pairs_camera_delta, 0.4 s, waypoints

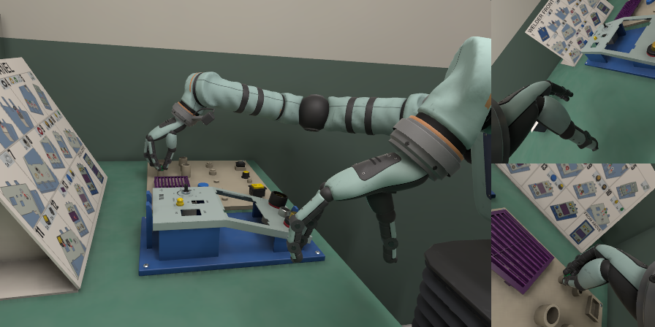R -195 4 840, -6 95 29, -97 1 -25, 2, tips 13 32 105, 20 45 105, 6 49 106. L 101 91 376, -7 95 30, 100 7 1, 81, tips 13 10 103, 17 -88 105, 3 -88 105. Base. Camera 294, 7 -95 -29

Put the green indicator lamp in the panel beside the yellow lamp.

R: position x=+0 y=-6 z=-2 grip=-2 thumb thumb_x=+0 thumb_y=+9 thumb_z=-3 index index_x=-1 index_y=-1 index_z=-1 middle middle_x=-1 middle_y=-6 middle_z=-2 | L: position x=+0 y=+0 z=+0 thumb thumb_x=+0 thumb_y=+1 thumb_z=+0 index index_x=+0 index_y=+0 index_z=+0 middle middle_x=+0 middle_y=+0 middle_z=+0
